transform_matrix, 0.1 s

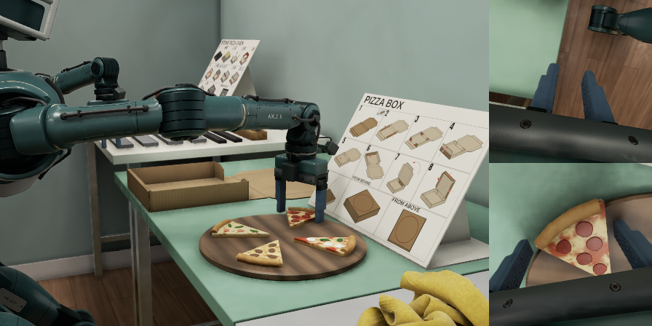R 610 -278 827, 0 0 -100, 39 -92 0, 96. L 296 257 906, 0 -17 -98, -100 -1 0, 28. Base. Camera 57 -1303 1198, 37 90 -22, 92 -38 0
right matrix: 0.920 0.392 -0.002 0.610 0.392 -0.920 0.001 -0.278 -0.001 -0.002 -1.000 0.827; gripper: 0.096
left matrix: 0.013 -1.000 0.000 0.296 -0.985 -0.013 -0.173 0.257 0.173 0.002 -0.985 0.906; gripper: 0.028
base: 0.000 0.000 0.000

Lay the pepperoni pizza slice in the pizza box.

right matrix: 0.920 0.392 0.006 0.610 0.392 -0.920 -0.002 -0.277 0.005 0.004 -1.000 0.827; gripper: 0.093
left matrix: 0.015 -1.000 -0.003 0.297 -0.985 -0.015 -0.172 0.257 0.172 0.005 -0.985 0.906
